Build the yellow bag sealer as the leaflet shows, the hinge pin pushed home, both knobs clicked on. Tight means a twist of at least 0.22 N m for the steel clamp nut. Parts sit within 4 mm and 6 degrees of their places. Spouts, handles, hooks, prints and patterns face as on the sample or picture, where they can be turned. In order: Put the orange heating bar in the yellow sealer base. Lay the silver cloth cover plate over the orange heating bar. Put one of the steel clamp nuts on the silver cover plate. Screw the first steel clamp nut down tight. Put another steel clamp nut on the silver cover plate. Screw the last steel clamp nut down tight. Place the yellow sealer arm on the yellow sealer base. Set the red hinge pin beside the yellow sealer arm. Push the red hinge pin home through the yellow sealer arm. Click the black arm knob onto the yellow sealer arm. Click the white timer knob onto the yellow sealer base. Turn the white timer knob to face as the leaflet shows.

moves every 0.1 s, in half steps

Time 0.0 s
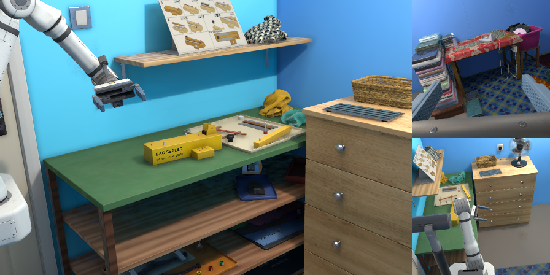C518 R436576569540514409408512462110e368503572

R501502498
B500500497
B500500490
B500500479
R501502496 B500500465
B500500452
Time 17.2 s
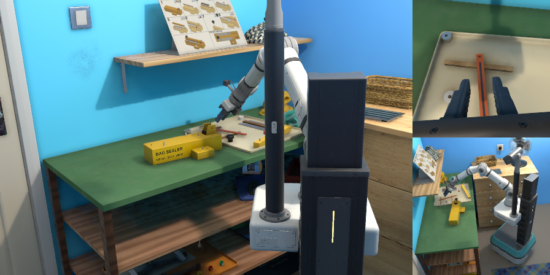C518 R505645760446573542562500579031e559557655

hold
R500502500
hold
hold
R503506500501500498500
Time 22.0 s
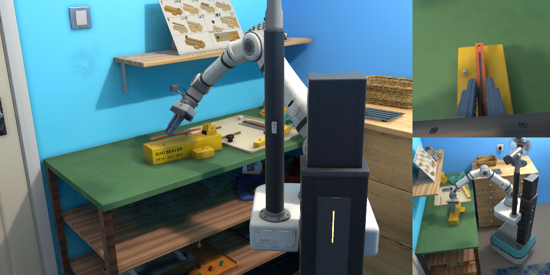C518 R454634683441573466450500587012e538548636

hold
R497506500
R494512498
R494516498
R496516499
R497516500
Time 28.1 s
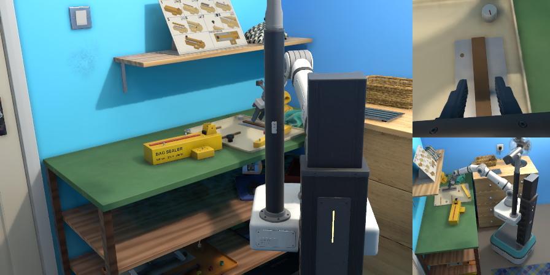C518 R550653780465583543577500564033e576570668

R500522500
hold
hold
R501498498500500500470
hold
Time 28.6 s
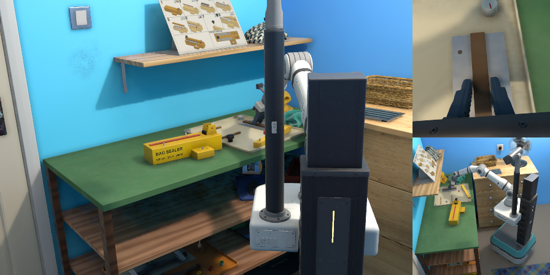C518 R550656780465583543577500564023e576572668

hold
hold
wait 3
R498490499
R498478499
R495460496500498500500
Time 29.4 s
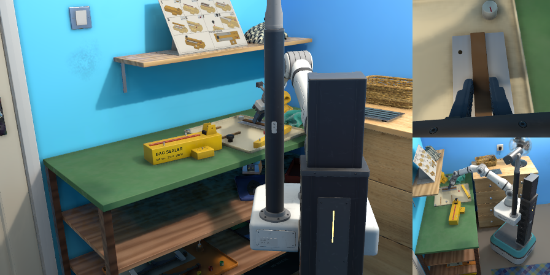C518 R550653780465583543577500564022e576571668

R490444490500496500500
R475436477500490500500
R459432462500482500500
R440440446500476500500
R429448435500470500500
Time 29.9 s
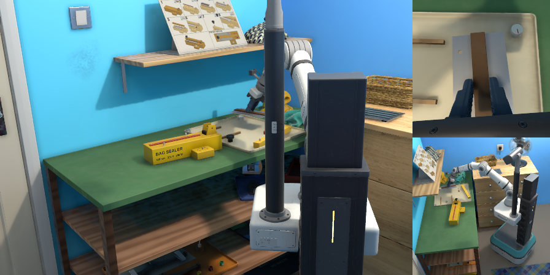C518 R542638773460583539569500573022e573560661

R422456427500468500500
R420460423499466502500
R420466423500466500500
R420468426500466500500
R419472425498466499500
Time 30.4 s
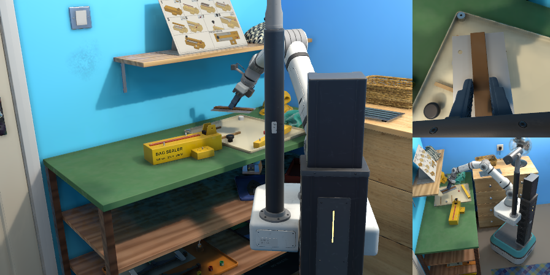C518 R518627751449583524541499591022e567550651

R422476424497466500500
R422480424499466502500
R422482424500466500500
R422488424500466500500
R422492424500466500500
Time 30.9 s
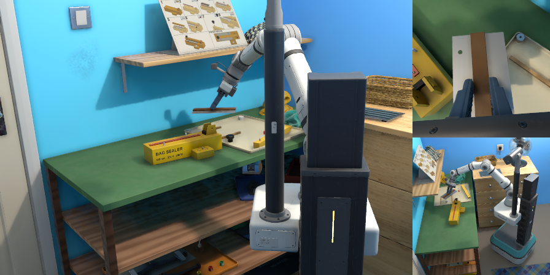C518 R497623731445583506511500599022e559545644

R423496426500466500500
R423498426500466500500
R422502424499468502500
R423504426499468502500
R424510424498466499500
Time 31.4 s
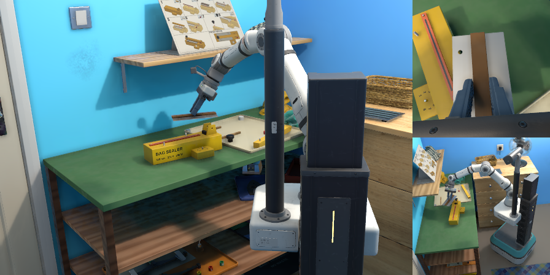C518 R476623712445583489480500598022e550545640

R426514425500466500500
R425518427500468500500
R431522432500470500500
R443526443500474500500
R457528458499480502500
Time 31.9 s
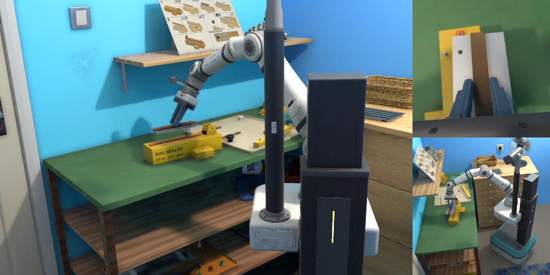C518 R458630694451583475454500589022e539549638

R475522477499488502500
R488516489
R498508496
hold
hold
hold
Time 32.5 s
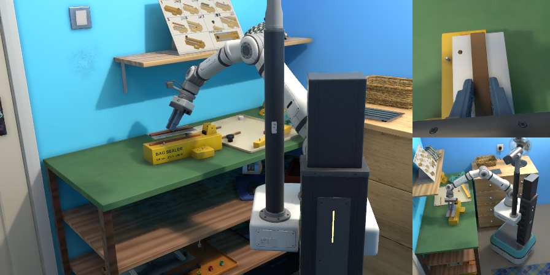C518 R455633692451583473451500587022e537551638

hold
R510502487
R517506473
R520510470
R517512477
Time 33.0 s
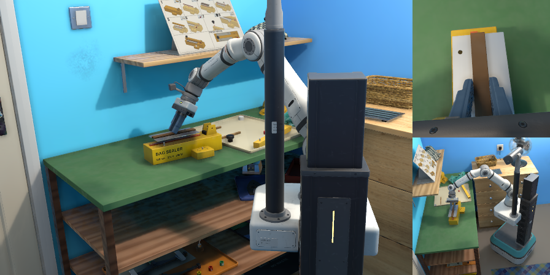C518 R458635687451583473451500587022e538547635

R508514489
R504516495
R500516500
R500516500
R500512500
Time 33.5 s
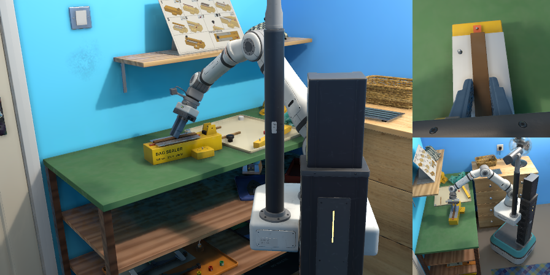C518 R459639686451583473451500587022e538548636

R500510500
hold
hold
hold
R500500500500500500511
hold
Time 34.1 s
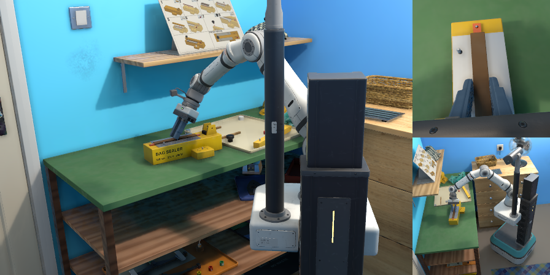C518 R459640686451583473451500587026e538548636

hold
hold
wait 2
R501492498
R502484501
R506472509500506500500
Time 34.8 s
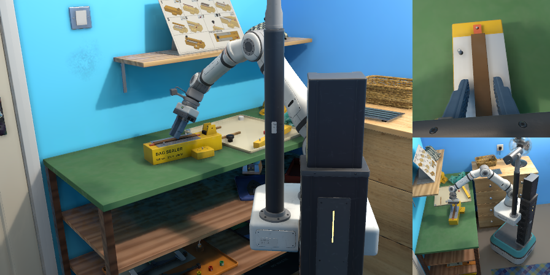C518 R459638686451583473451500587033e538548636

R511464518500512500500
R521464535499520502500
R531470555499530504505
R541484575498540506500
R549494586497548508500
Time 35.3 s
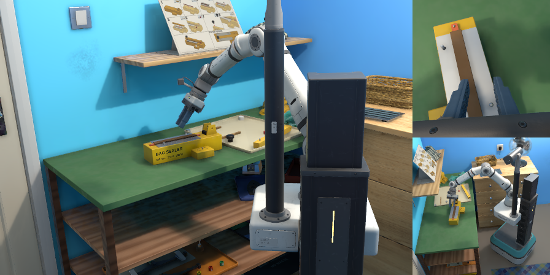C518 R466631698444581484472500596033e545544636

R551504592500552507500
R554510595500552507500
R555514593500550507500
R554520595502550507500
R555524593502552507500
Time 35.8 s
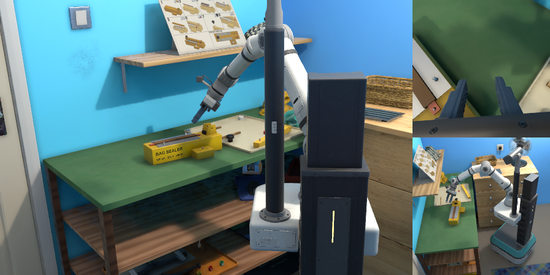C518 R479633720437577508514500599038e552545641

R557528592502552507500
R556536589504550505500
R551540582504544505500
R541542565504536505500
R530538550503526502500
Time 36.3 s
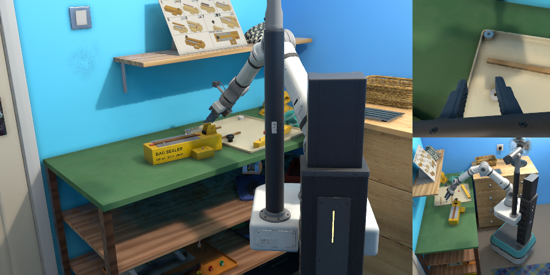C518 R494643745444573539557501582038e555550648

R517530527503516500500
R506520512
R502510501500502500500
hold
hold
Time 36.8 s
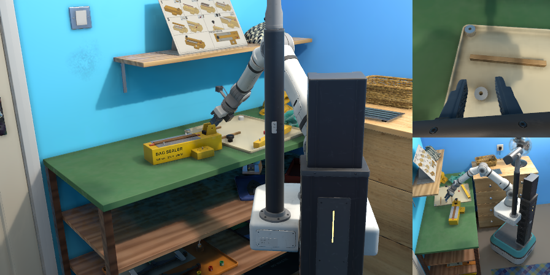C518 R497648749447573543563500578038e555553650

hold
hold
R498506499
R498512496
R498516496
R500518497500500500490
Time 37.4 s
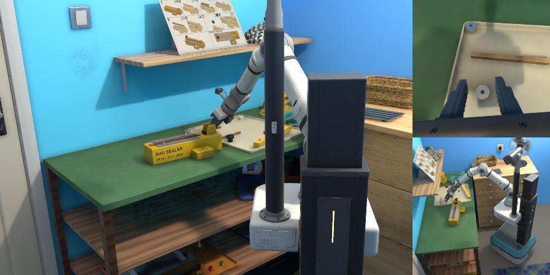C518 R496650748447573543563500578038e554553651

R500526500
R500532500
R500522500
hold
hold
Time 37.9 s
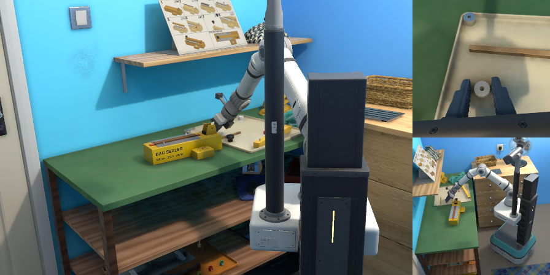C518 R496655748447573543563500578028e554556653

R500500500500500500472
hold
hold
hold
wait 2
R500490500
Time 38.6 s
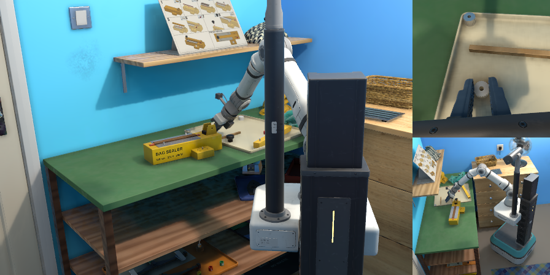C518 R496656748447573543563500578020e554556653

R500478500
R497462498
R491448496502502501500
R477442491503504502500
R461440481504506505500
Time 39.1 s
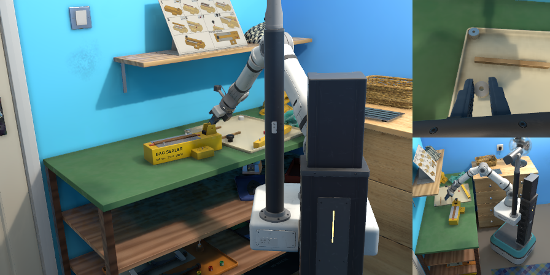C518 R494645747447572545564500577020e554551648

R445450470505510506500
R434458461507512508500
R433468453505512506500
R435472447505512506500
R437472441502512507500
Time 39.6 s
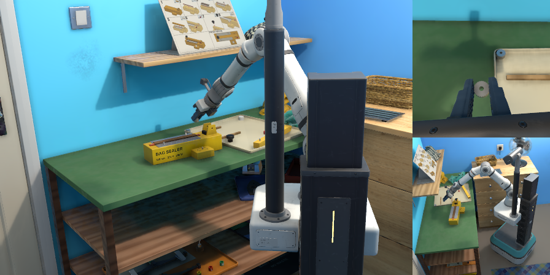C518 R478635737448566554572500570020e547544637

R442476434501514506500
R448480429500514503500
R453482425500512503500
R458486419499512502500
R463488413497512500500
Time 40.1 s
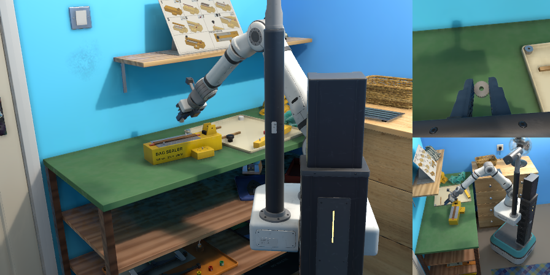C518 R464629718452564560580502560020e542538624

R466490405497510498500
R470492403495510496500
R475496397494510495500
R478500392494510495500
R484504391495508494500
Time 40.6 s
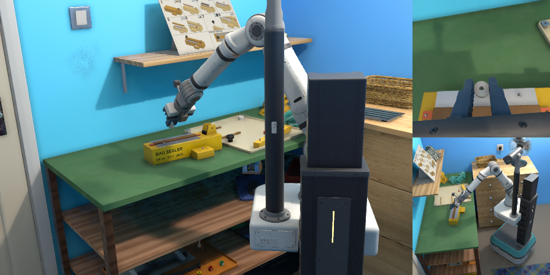C518 R455627691460568562585502552020e540533610

R487508393493506492500
R492514410493504492500
R497518430
R498516459497502498500
R500514480
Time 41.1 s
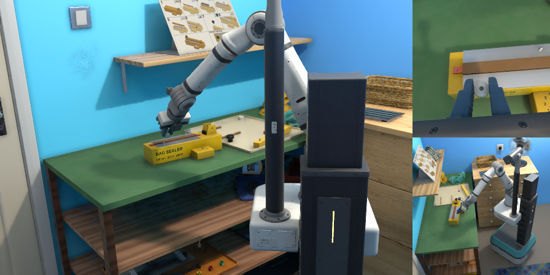C518 R453631670466572560587500549020e539531601

R499508494
hold
hold
R490504513
R481508523
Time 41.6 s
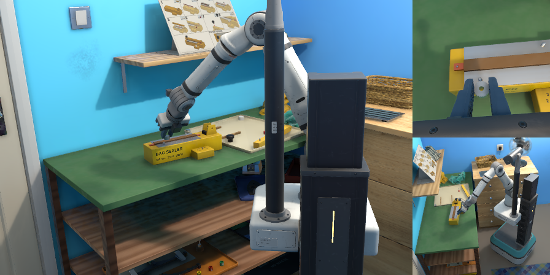C518 R452632670466573560587500549020e538532602

R479512525
R486512519
R492514511
R496518505500498500500
R500516500
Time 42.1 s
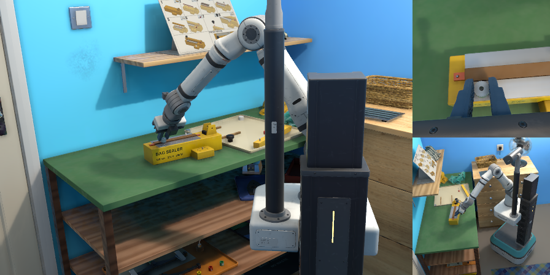C518 R449636675466573560587500549020e533535605

R503512500
hold
R500514500
hold
hold
R502506501
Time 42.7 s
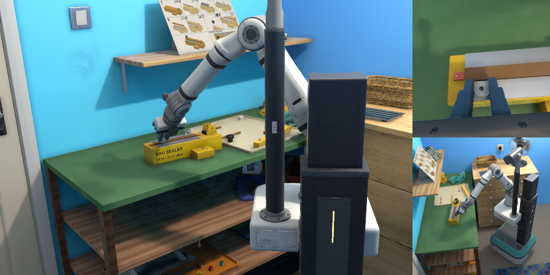C518 R449636675466572560587500549020e533535605

R503498500
hold
R502496501
R502502501
R502506501
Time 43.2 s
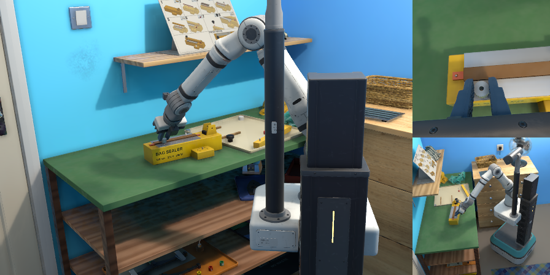C518 R449636675466573560587500549020e534535605

R500508500
R500508500
hold
hold
hold
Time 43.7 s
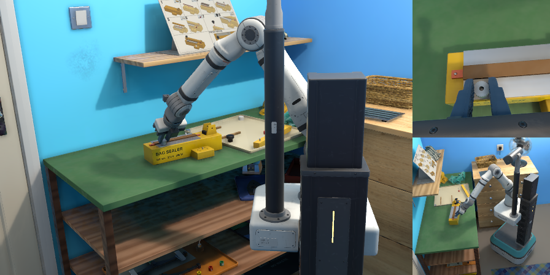C518 R449638675466573559587500550020e533535605

R502498501500500500511
hold
hold
hold
hold
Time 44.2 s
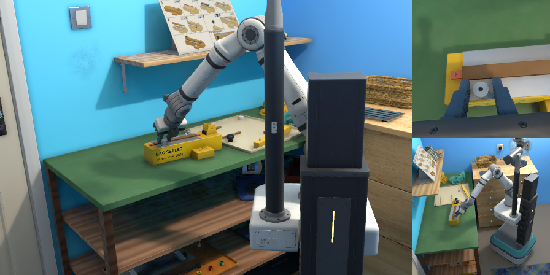C518 R449638675466573559587500549031e533535606

R501502498490502493500
R501502498478502486500
R501502498470500483500
R501504498465498479500
R501504496461500479500
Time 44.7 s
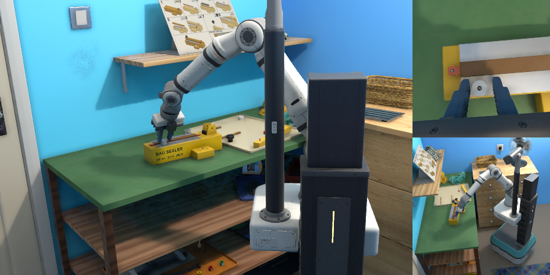C518 R450638675478588541587499549031e532537609

R498504493458500476500
R500502493450500473500
R500502493449498472500
R502502494458498476500
R502502494474498485500
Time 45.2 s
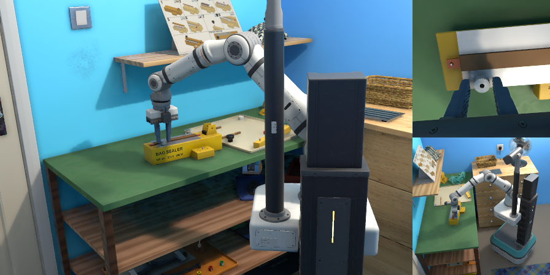C518 R450639673498600503587500549031e524548620

R501500496488500493500
hold
hold
hold
R502500504500502500469
R502502507500512500500
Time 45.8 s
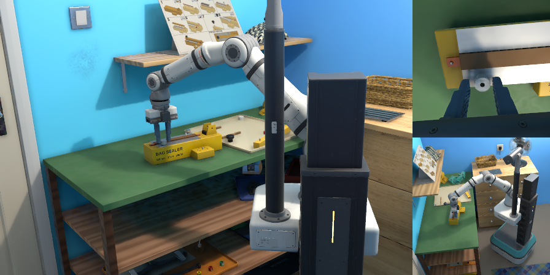C518 R450639673500600500587500549031e522550622

R501502506500550500500
R499500502500592500500
R502498501501612498500
R502498501501614498500
R500498500501614498500
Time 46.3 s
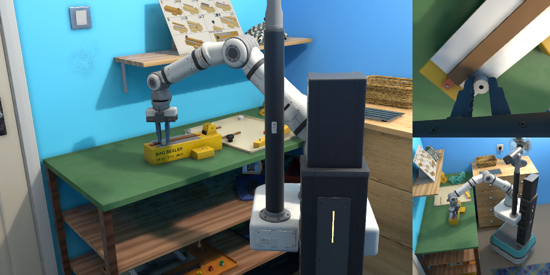C518 R450639674500600500597500474020e522550622

R500498500501616498500
R500498500501616498500
R499498502501614498500
R499498502501614498500
R499498502501616498500
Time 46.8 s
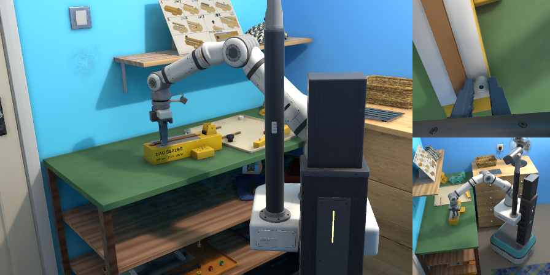C518 R450639674500600500525500403020e522550622

R499498502501616498500
R499498502501616498500
R499498502500614500500
R499498504500614500500
R499498504501616498500
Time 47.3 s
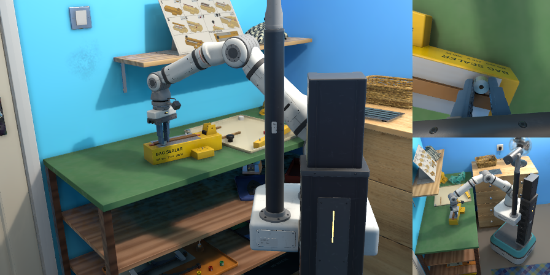C518 R450639674500600500436500423020e522550622

R499498504501616498500
R499498504501616498500
R499498504501614498500
R499498504501614498500
R501498506501616498500
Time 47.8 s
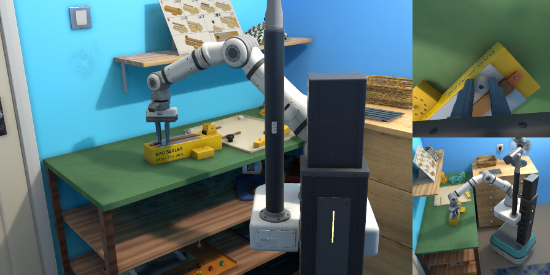C518 R450640674499600500404500528020e522550622

R502498504501616498500
R502498504501616498500
R502498504500614497500
R502498504500614497500
R502498504500616497500
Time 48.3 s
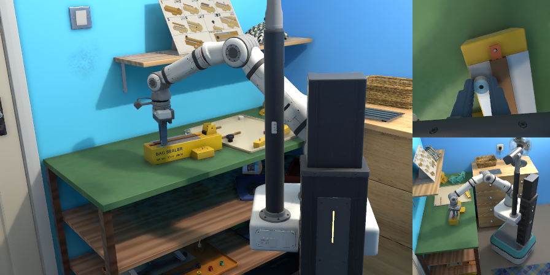C518 R450640674499600500478500597020e522550622

R503498502500610497500
R503498502500580497500
R503498502500546497510
R503498502500514497509
R502498501498488499500
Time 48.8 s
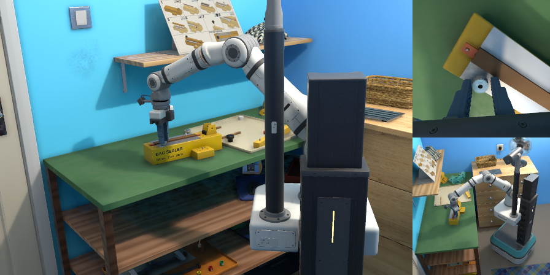C518 R450639674500600500538500593026e522550622

R498500499500444500500
R500500500500404500500
R501498498500384500500
R500500500500380500500
R500500500500380500500
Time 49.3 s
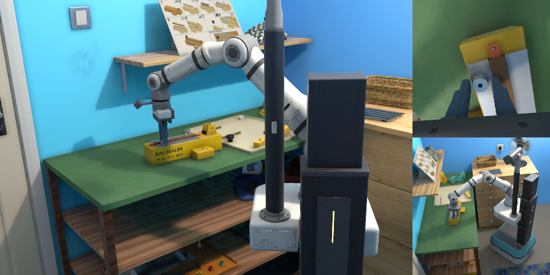C518 R450639674500600501458499591029e522550622

R500500500498380499500
R500500500498380499500
R500500500499382502500
R500498500499382502500
R500498500500380500500
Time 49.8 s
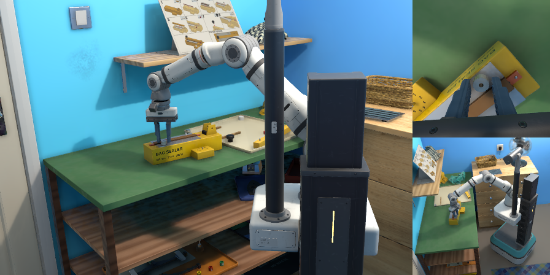C518 R450639674500600500400500505029e522550622

R500500500500380500500
R501500498500382500500
R500498500500382500500
R500500500500380500500
R500500500498380499500
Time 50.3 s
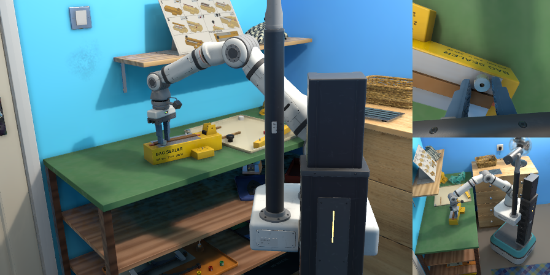C518 R450639674500600500450500413029e522550622

R500500500498382499500
R500500500500382500500
R500500500499380502500
R501498498499380502500
R500500500500382500500
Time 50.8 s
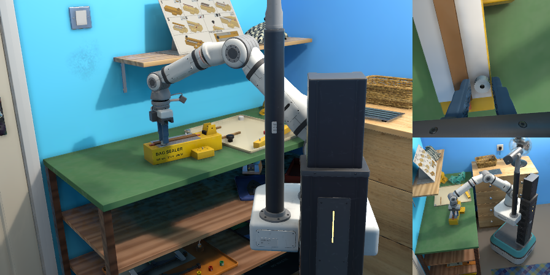C518 R450639674500600500554500416029e522550622

R500498500500382500500
R500500500500380500500
R500500500499380502500
R500500500499380502500
R500498500500382500500
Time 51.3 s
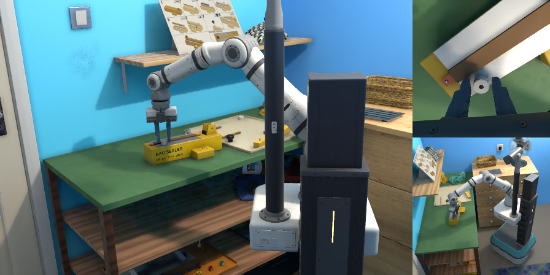C518 R450639674500600500599500510029e522550622

R500498500500388500500
R500500500500420500500
R500500500500456500471
R500500500500480500500
R500500500500490500500
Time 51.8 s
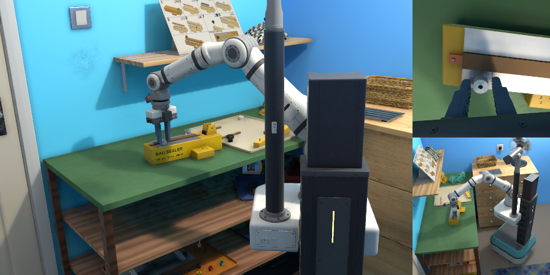C518 R450639674500600500575500566026e522550622

hold
R502500501
hold
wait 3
R502500501500550500500
R502500501500598500500
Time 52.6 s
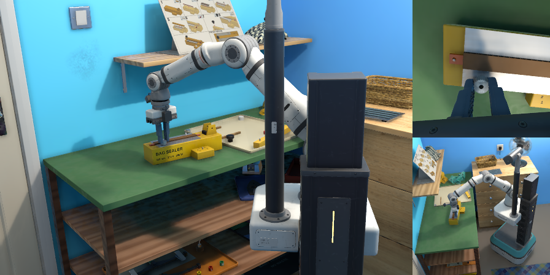C518 R450639674500600500582500557019e522550622

R502500501500618500500
R502500501500620500500
R500500500501622498500
R500500500501622498500
R500500500501620498500
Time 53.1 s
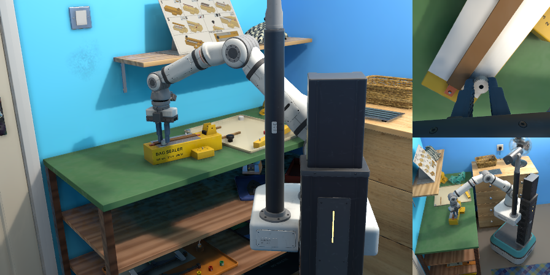C518 R450639674500600500588500453019e522550622

R500500500501620498500
R499500502501620498500
R499500502500620500500
R499500502502620501500
R499498502503622500500
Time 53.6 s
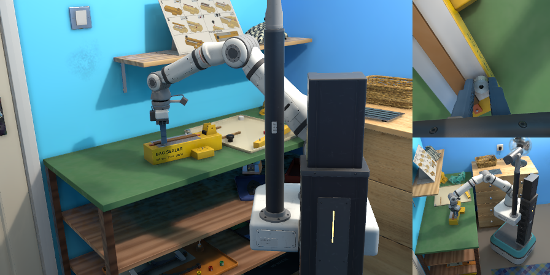C518 R450639674500600500498500400019e522550622

R498498503501622498500
R498498503501620498500
R498498503503620500500
R499498504503620500500
R499498504503620500500
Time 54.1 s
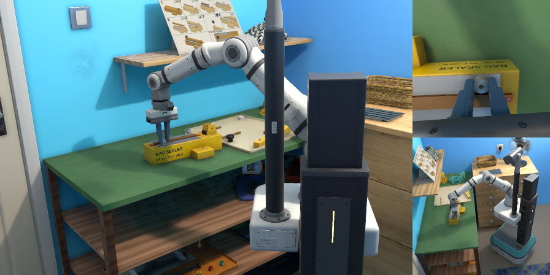C518 R450639673500600499410499457019e522550622

R499498504504620498500
R501498506502620497500
R501498506501622498500
R501498506501622498500
R502498504501620498500
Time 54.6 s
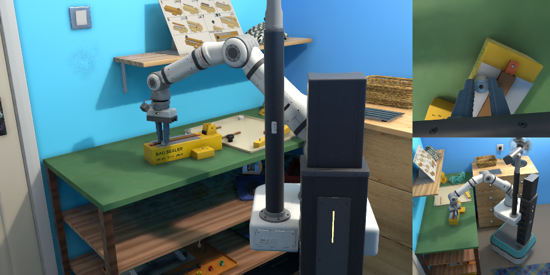C518 R450639673499600500422500562019e522550622

R502498504501620498500
R502498504501620498500
R502498504500620497500
R503498502500614497500
R503498502501584498500
